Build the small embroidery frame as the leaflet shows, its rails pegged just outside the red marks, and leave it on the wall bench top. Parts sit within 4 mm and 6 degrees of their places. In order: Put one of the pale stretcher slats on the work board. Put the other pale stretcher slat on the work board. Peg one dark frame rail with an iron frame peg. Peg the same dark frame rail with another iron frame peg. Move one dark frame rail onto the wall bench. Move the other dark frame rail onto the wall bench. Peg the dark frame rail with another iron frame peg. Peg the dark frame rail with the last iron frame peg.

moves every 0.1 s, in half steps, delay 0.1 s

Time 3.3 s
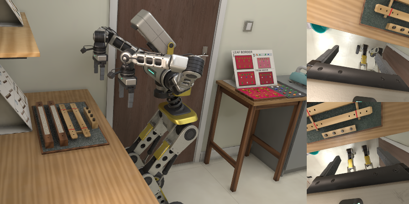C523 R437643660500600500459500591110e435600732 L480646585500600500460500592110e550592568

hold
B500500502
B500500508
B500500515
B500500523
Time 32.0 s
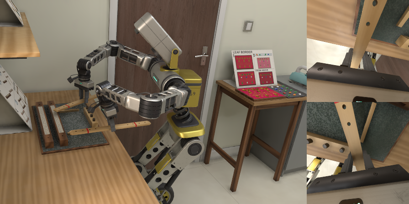C523 R418683662499600498424501565029e449618728 L465683585519598508460500592029e506625530

R517502549500536500500e520498546 L488516526
R517500549500536500500 L489524528
R516500550502538499500 L490530525
R516506550502536499500 L492532520
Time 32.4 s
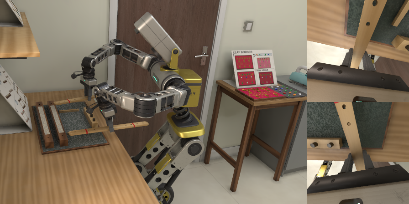C523 R421683673498600498446501584029e454618738 L463688591519598508460500592029e501626533

R513526540500528500500 L494530514
R510548529500520500500 L496526506
R507554514500512500500 L499520503
R503544505500504500500 L498514501
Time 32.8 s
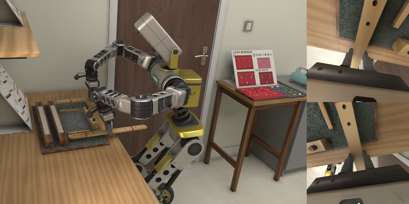C523 R424693679498600499460500592029e456622743 L462694593519598508460500592029e498629534

R501524502 L500508500
hold
R499500498
hold
hold
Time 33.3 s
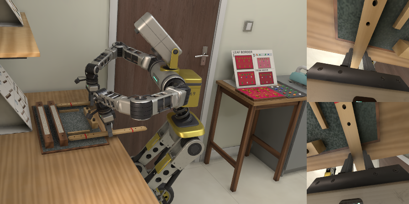C523 R424695679498600499460501592029e456624743 L462695593519598508460500592029e498630534

R494500496 L492498497
R486500494502500499500e492490484 L486498494500502500500
R480500492e489492481 L480500492e495494507
R478498491 L477500489
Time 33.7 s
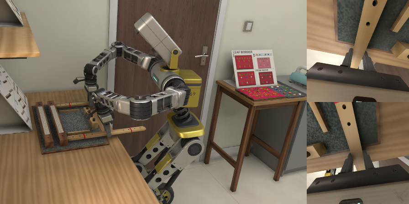C523 R421695678499600499460500592029e454623741 L460695591520598508461500592029e497630535

R471498487 L471498487
R465500484 L466500485
R463502483 L461500484
R463502483 L460500482
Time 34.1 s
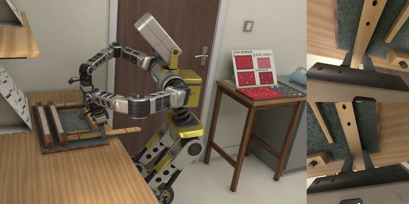C523 R413695675498600499460500592029e451624735 L451695588519598508461500592029e495630537

R463500483 L463500483
R466500485 L467502483
R471500487 L471500487
R474500488 L474500488
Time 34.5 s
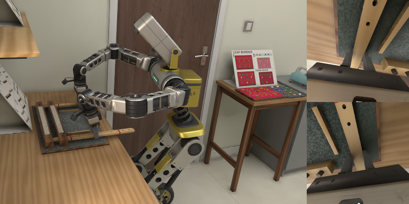C523 R406695671499600499460500592029e448625729 L444695585519598508461500592029e492630539

R465500484 L466500485
R455500480e486500458 L455500480
R449500478 L447500477
R449500478 L448500476
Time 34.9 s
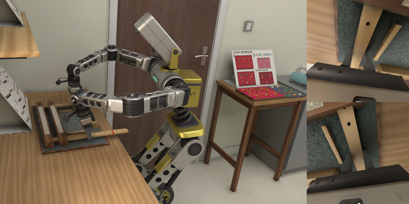C523 R397695668499600499460500592029e445626721 L436695581520598508461500592029e488631543

R454500478 L455500480
R461500484 L463500483
R478498491 L477500489499498503500
hold
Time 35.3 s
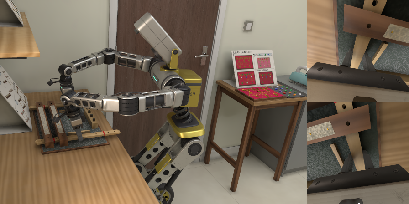C523 R389695664499600499460500592029e443628712 L427695577519598508461500592029e484632548

hold
L502500499500500500500
hold
R500500500500500500516 L500500500500500500516
Le499490503
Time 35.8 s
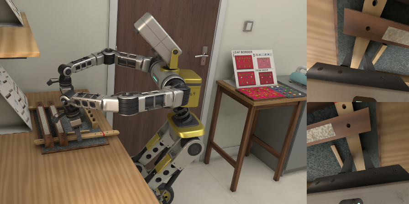C523 R389695664499600499460500592045e443628712 L427695577519598508461500592044e484633548

hold
hold
R500496500 L500496500
R500482500 L500482500
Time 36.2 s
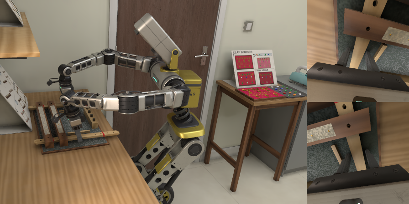C523 R389694664499600499460500592045e443628712 L427694577519598508461500592045e484631548

R500464500e503476501 L501462502
R505438497500496500500 L502438508500494500500
R513424494498488501500 L503424516502488499500
R522442489498478501500 L504442531505480496500
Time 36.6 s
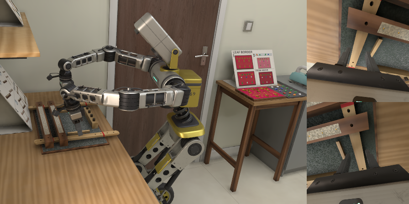C523 R391683664498600499456500590045e444622713 L428683579519598510457499590045e485626548

R531472485498470501500 L507470546506470495500
R534492483498464501500 L508490552508466494500
R537496484496464502500 L508496554509466496500
R536498482496464502500e506490517 L508500554507466496500
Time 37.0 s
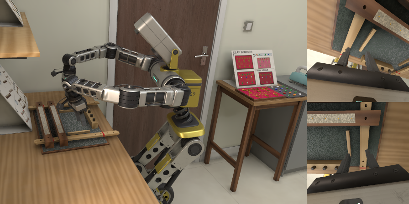C523 R399679660497600496433501574045e445620717 L430678591518596521434497575045e485625549

R536500482498464501489 L508500552506464495489
R536500482498466501500 L507500550508464494500
R536502482496466502500 L506500553509466496500
R536500482496464502500 L508498552509466496500
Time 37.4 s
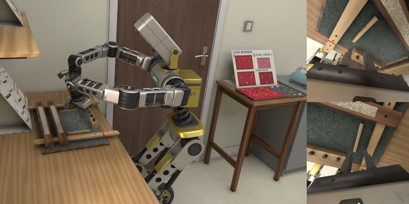C523 R406679656497600494417501556034e446619720 L431679601516594529418496557034e485626548

R537500484498464501500 L508498552508466494500e502494499
R537500484498464501500 L507500550506464495500
R538500482496464502500 L505500551507464496500
R538502482496464502500 L505498551509466496500
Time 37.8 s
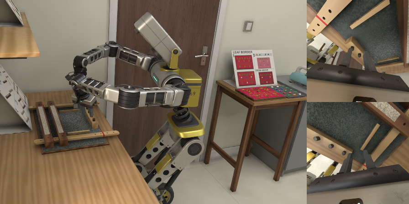C523 R414679653498600491405501531034e447619722 L433678613510592538406497533034e485625548

R537500484498466501500 L505498551508466494500
R535500485498466501500 L506500548506466495500
R532500484498468501500 L506500544507470496500
R525500488497476499500e501494497 L503498534505476497500
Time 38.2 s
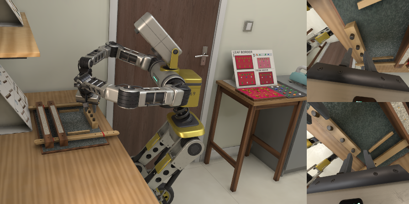C523 R422679649500599489400500504034e447620723 L434678624502589545400499507034e484625549

R518500491497484499500e502494499 L502498523504484498500
R509500496500492500500 L502498513502492499500
hold
R500500500500500500500
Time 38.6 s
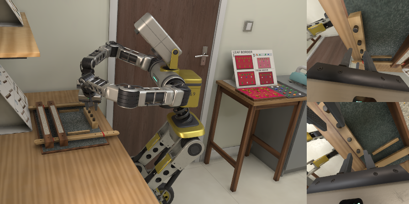C523 R424679648500599489400500498034e447619722 L434678627500589546400500501034e484625549

hold
L500502500
R498510501 L500512500
R498520501 L500522500e498504501
R499530503498500501500 L498530501e498506501
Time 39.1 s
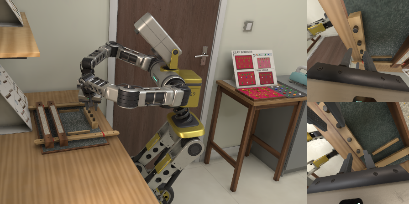C523 R424680648500599489400500498034e447620722 L434680626501589546400500501034e484625549

R499532503 L498532501
R498530501 L500530500500498500500
R500524500 L499524498
R502512499 L499514498500500500500
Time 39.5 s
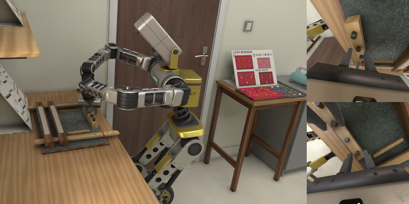C523 R424687648500599488400500498034e446623723 L434687627500589546400500501034e483628549

hold
hold
R500500500500500500466 L500500500500500500466
hold
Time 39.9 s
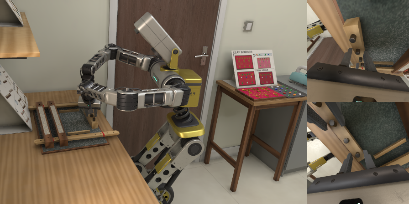C523 R424688648500599488400500498034e446623723 L434687626500589546400500501034e483628550

hold
hold
R500498500 L501496502
R500482500 L501482502
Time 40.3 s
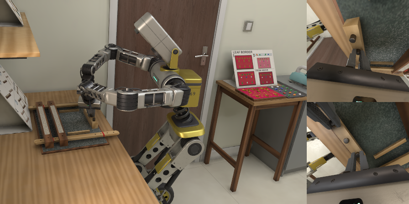C523 R424688648500599488400500498012e446623723 L434687626500589546400500501012e483628550

R500464500 L500464500
R500448500 L499448498
R493442504 L498440492
R467456518500502500500 L489456459500502500500
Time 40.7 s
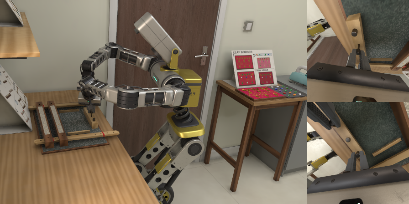C523 R423679648500599488400499498012e447619723 L434679626500589546400500501012e484624549

R441478533500504500500 L477480425500504500500
R424496541500504500500 L468498407502506499500e521508474
R421504543500504500500 L468502402500506500500e515504481
R420506546500506500500e497504495 L468504402500504500500
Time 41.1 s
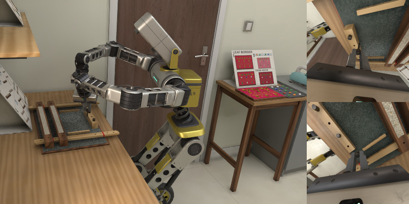C523 R408675657500599488400500501012e447621725 L428674607502588547400500505012e488625544

R422506545501506502500 L470506401500504500500
R423504542501506502500 L470506406500506500500
R430506539 L473506413
R446504531500504500500 L478504433498502501500
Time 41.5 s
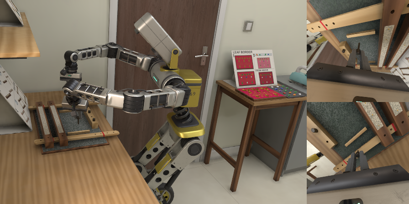C523 R393676665500599488400500505012e446623721 L422675589504588547400500508012e489628543

R463502520 L484502454498502501500
R481500511 L491502478
R494500505501500502500
L500500500
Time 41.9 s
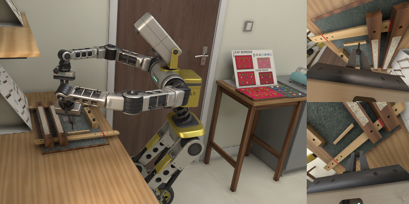C523 R387677669500599488400500506012e445624719 L419676580504588547400500509012e488629544

hold
B501500501
B510500505
B525500512
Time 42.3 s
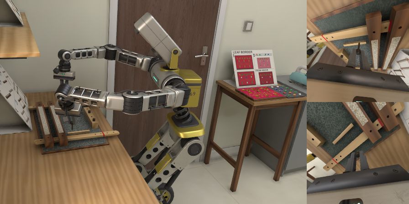C523 R386676669499599488400500506012e443624718 L419676580504589546400500508012e487628543

R496502497 B539501519
B545501522
B543501521
B531500516
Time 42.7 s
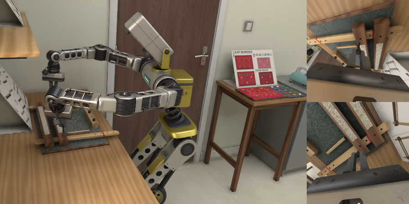C523 R369677655500599488400500500012e422623707 L407676568501588547400500503012e477628535

B514500508
hold
hold
hold
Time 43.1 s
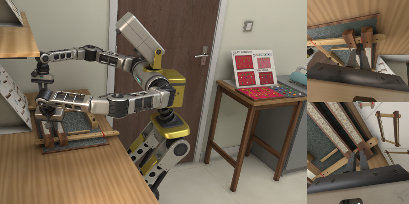C523 R364676650500599488400500498012e418623705 L403676564500588547400500501012e475628533

hold
hold
R487500500 L485500501
R472504498 L467502501
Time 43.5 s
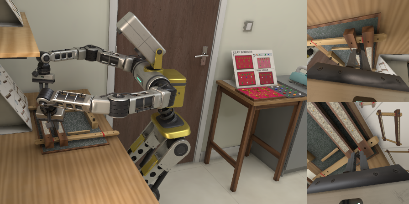C523 R363676650500599488400500498012e418624704 L402676564500588547400500501012e474629534

R468510498 L462508501
R473514500 L467512501
R485518501 L480518501
R494524501 L493524499
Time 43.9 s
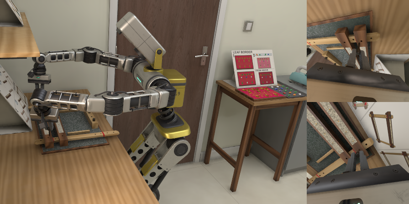C523 R357679650500599488400500498012e417626697 L395678565500588547400500501012e467631542

R499528498 L499528498
R500530500502500499500 L499528498
R500530500 L500530500
R500528500 L498528501
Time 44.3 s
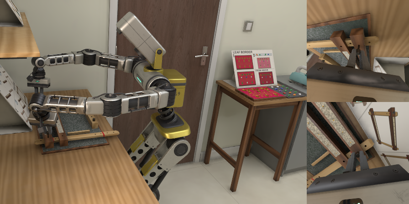C523 R357685650500599489400500498012e417629697 L395684564500588547400500501012e467634542

R500516500 L500518500
hold
R500502500
hold
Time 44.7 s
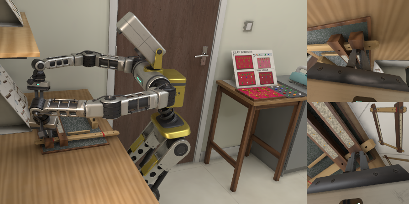C523 R357688650500599489400500498012e416630697 L395687564500588547400500501012e467635542

R500502500500500500518 L500500500500500500518
hold
hold
hold
R500496500 L500496500
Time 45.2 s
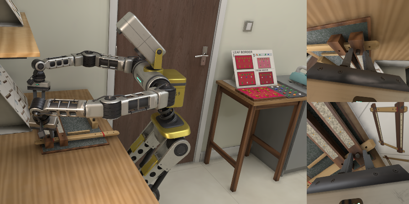C523 R357688650500599489400500498030e416630697 L395687564500588547400500501030e467635542

R500484500 L498484501
R505468496498498501500 L496470506500498500500
R521464479493492499500 L487466529499492498500
R540470458488484497523e503482519 L477472553497484499523e491476518
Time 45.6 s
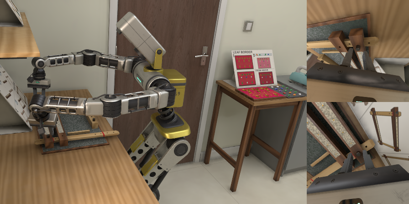C523 R359682648501599486400500496030e417628698 L394682567499589546400500498030e466633543

R557486443482480495500 L466486577497478499500
R567498436479476494500 L462500586497474499500
R568506434479474494500 L460508591497472499500
R569506431479474494500 L459508589496472500500
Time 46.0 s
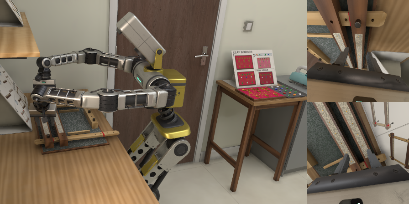C523 R372681635507596473402501478053e417629703 L386681585492590543402501479053e462630549

R567506436480476496500e500510504 L462508586496474502500
R560506442482478495500 L464506577498476501500e474492553
R547504455485482496500 L474504560497482499500
R533502468490488498500 L480502541498488501500
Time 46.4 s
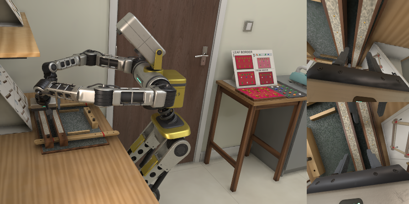C523 R385682622515592463407500462053e417631703 L378682601485591539407500463053e456629561

R515502486495494498500 L490502520
L498502505500498500500
R500498500 L500500500
hold
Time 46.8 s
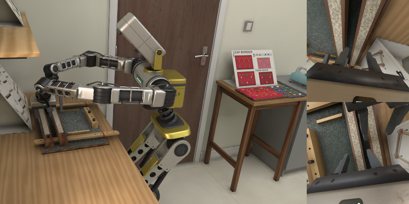C523 R388682620517591461409500460053e417632702 L377682604483591538408500460053e456630563

R500502500 L499500498
R500512500500502500500 L499512498
R500524500 L502524499501498502500
R500534500 L503534501
